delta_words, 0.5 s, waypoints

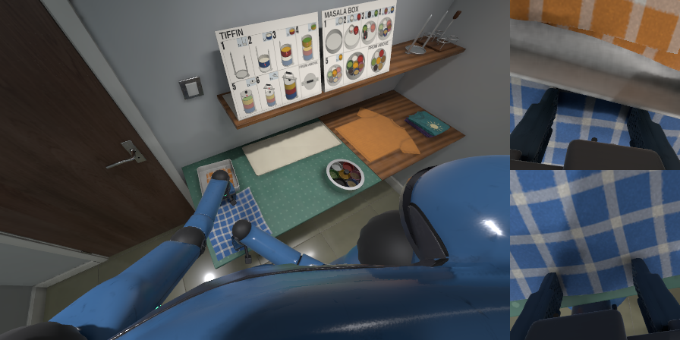R -47 897 188, 0 100 0, 91 0 42, 70. L -148 897 409, 0 100 0, 91 0 41, 70. Base. Camera 911, 0 83 56, 100 0 0

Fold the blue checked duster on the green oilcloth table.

R right 2 down 1 tipaway 0 close 10 L right 1 down 2 away 1 cw 1 close 10 B500500500
